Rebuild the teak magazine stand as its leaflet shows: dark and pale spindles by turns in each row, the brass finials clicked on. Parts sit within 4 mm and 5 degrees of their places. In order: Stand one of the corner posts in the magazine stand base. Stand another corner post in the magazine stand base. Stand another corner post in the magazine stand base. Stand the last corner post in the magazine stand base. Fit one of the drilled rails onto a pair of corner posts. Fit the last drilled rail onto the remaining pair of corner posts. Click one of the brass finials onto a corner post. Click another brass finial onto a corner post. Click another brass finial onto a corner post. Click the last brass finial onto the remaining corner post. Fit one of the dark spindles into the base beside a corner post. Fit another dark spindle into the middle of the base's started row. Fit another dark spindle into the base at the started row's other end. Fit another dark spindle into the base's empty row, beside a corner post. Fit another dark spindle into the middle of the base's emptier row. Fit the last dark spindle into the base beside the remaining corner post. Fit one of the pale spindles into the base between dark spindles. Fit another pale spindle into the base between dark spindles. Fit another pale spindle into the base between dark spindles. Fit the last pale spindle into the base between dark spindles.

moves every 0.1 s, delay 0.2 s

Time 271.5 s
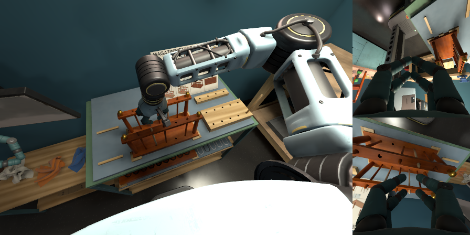C556 R482598322484597519417497445018t519483631i519517631m481517631r481483631e570536322 L389591276560579487522500598000t519508630i519495630m481493631r481506631e376547209 E484557

R566501522499518499500e557503477
R565501522499519499500
R565500522499520499500
R566501522500521499500
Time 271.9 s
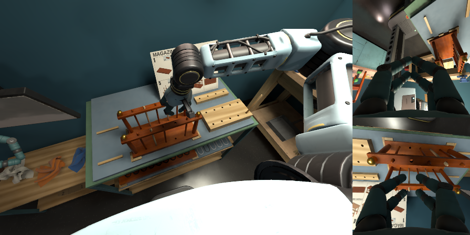C556 R504597330487597521408496461018t519483631i519517631m481517631r481483631e589537315 L388591276560579487522500598000t519508630i519495630m481493631r481506631e376547209 E484557

R567501523500522499500 Lt500499500
R567501522500523499500
R566501522500523499500 Lr500497498
R566501521500524499500 Lt500498499
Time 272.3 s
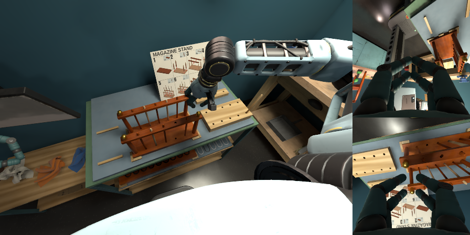C556 R526598339492597523401496485018t519483631i519517631m481517631r481483631e605541303 L388591276560579487522500598000t519508630i519495630m481493631r481506631e376547209 E484557

R566501522500524499500
R567501521500523499500 Lr500497499
R566501521500523499500
R567501521500522499500
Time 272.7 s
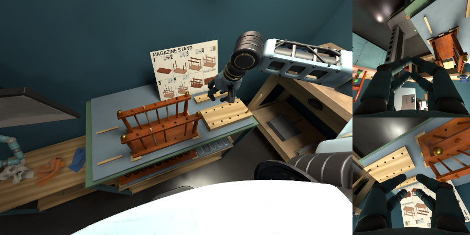C556 R548598347499597524401496512018t519483631i519517631m481517631r481483631e615545292 L388591276560579487522500598000t519508630i519495630m481493630r481506630e376547209 E484557

R566500521500522499500
R567500521500521499500
R566500521500520499500
R567501521501518499500
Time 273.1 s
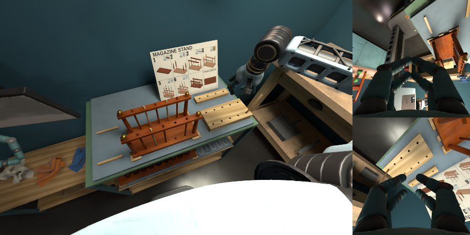C556 R570598355505597523407496537018t519483631i519517631m481517631r481483631e619548284 L388591276560579487522500598000t519508630i519495630m481493630r481506630e376547209 E484557

R566501521501516499500
R563508519501514499500
R557517517500512499500
R544530513
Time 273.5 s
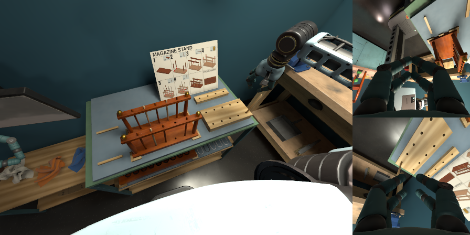C556 R592598362509597521417496556018t519483631i519517631m481517631r481483631e620548281 L388591276560579487522500598000t519508630i519495630m481493630r481506630e376547209 E484557

R528541508501504499500
R514540504
R506532501
R502520499
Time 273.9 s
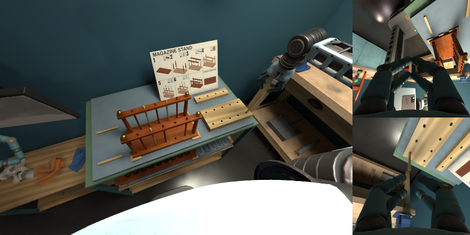C556 R606609367511597520422496562018t519483631i519517631m481517631r481483631e619549282 L388591276560579487522500598000t519508630i519495630m481493630r481506630e375547209 E484557

R501511498
R500505498 Lr500496499
R500502499
hold
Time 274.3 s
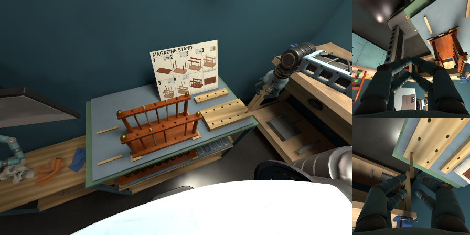C556 R607616367512597521422496563018t519483631i519517631m481517631r481483631e619550283 L388591276560579487522500598000t519508630i519495630m481493630r481506630e375547209 E484557

Lr500496498
Lm500504498
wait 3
R499499498
hold
hold
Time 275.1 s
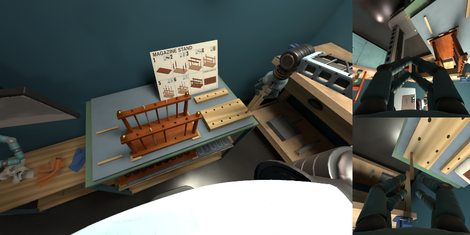C556 R607616368512597521422496563018t519483631i519517631m481517631r481483631e619550283 L388591276560579487522500598000t519508630i519495630m481493630r481505630e375547209 E484557

R500500499 Lr500497499
Lm500503499
hold
Rt500504500i500495500m500495500r500504500
R500499500
Ri500495500
